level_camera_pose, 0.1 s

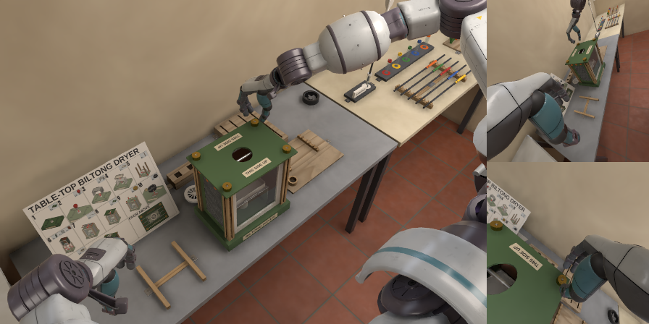R 36 915 1011, 0 100 0, -77 0 64, 37, tips 21 29 153, 34 86 154, 9 86 154. L -253 802 372, 0 100 0, -8 0 -100, 77, tips 21 -9 154, 30 -106 155, 6 -107 154. Base. Camera 1241, 0 75 66, 100 0 0
R509729503500600500423500564037t500500500i500500500m500500500 L437701343500600500492500400077t500500500i500500500m500500500 B500500500

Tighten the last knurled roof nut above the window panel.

R510724501500600500424500565037i500501500
